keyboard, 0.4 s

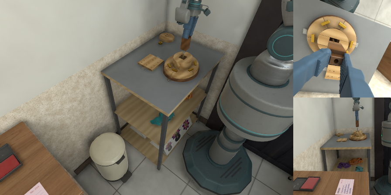R 205 473 860, -10 99 -13, -64 -16 -75, 25. Base. Camera 705, 0 75 67, 100 0 0

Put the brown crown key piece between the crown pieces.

> f8 k1 e1 j1 x9
